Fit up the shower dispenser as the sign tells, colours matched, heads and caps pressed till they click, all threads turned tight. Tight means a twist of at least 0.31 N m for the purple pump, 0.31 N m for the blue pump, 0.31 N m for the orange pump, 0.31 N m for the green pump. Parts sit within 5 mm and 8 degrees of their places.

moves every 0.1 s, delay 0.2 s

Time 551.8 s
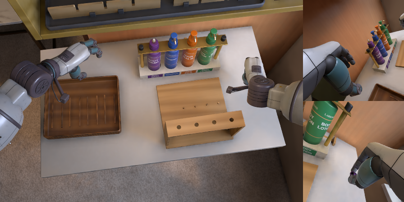C570 R603777380520597514515483597001t522543653i524575655m509556579e672673292 L449728370517595526446531421067t522486653i530398655m506398654e365676240

R489504501495494482500e477505523
R488505501495493482500e473500525
R488505501495493482500
R488504501496493482500e473503522
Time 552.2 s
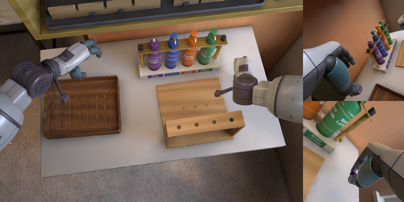C570 R600778381540591511503487599001t522543653i524575655m509556579e666675298 L449728370517595526446531421067t522486653i530398655m506398654e365676240

R488505500495493482500e476511519
R489506500495494483500e477511517
R492504500497495487500e481505514
R495502500498497492500
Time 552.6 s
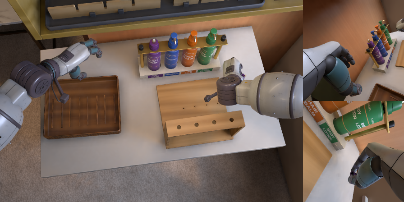C570 R596780381560579510490495599001t522543653i524575655m509556579e655676307 L449728370518595526446531421067t522486653i530398655m506398654e365676240

R498502499499499496500
hold
hold
hold
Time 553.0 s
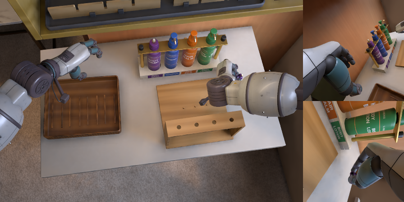C570 R594781381570571511485500599001t522543653i524575655m509556579e649677311 L449728370518595526446531421067t522486653i530398655m506398654e365676240

hold
R500507500500499500500
R500513500
R500520499
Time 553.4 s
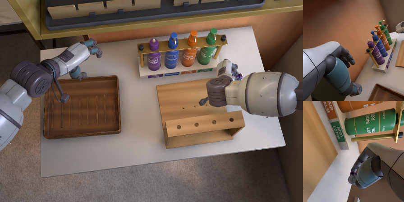C570 R594781381570571511485500599001t522543653i524575655m509556579e649678312 L449728370518595526446531421067t522486653i530398655m506398654e365676240

R500520500
R500518499e494508503
R500512499
R500505500
